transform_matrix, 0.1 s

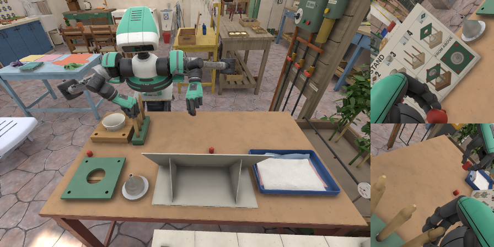R 474 -8 186, -1 -1 -100, -17 98 -1, 4, tips 13 36 123, 25 61 126, 6 49 122, -10 40 59, -21 40 54. L 467 293 200, 12 12 -99, -97 21 -10, 17, tips 15 -29 124, 23 -60 125, 6 -61 125, -10 -43 56, -22 -42 51. Base. Camera 1163 283 696, -77 -3 -63, -2 100 -3
right matrix: -0.985 -0.175 -0.009 0.474 -0.175 0.985 -0.010 -0.008 0.011 -0.008 -1.000 0.186; gripper: 0.004; thumb: 0.013 0.036 0.123; index: 0.025 0.061 0.126; middle: 0.006 0.049 0.122; ring: -0.010 0.040 0.059; little: -0.021 0.040 0.054
left matrix: -0.194 -0.973 0.123 0.467 -0.971 0.208 0.116 0.293 -0.139 -0.097 -0.986 0.200; gripper: 0.017; thumb: 0.015 -0.029 0.124; index: 0.023 -0.060 0.125; middle: 0.006 -0.061 0.125; ring: -0.010 -0.043 0.056; little: -0.022 -0.042 0.051
base: 0.000 0.000 0.000

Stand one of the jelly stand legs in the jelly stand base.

right matrix: -0.985 -0.175 -0.008 0.474 -0.175 0.985 -0.011 -0.008 0.010 -0.009 -1.000 0.188; gripper: 0.000; thumb: 0.017 0.052 0.118; index: 0.021 0.045 0.120; middle: 0.005 0.050 0.122; ring: -0.010 0.041 0.057; little: -0.021 0.040 0.052
left gripper: 0.002; thumb: 0.017 -0.049 0.117; index: 0.022 -0.049 0.121; middle: 0.006 -0.051 0.121; ring: -0.010 -0.043 0.055
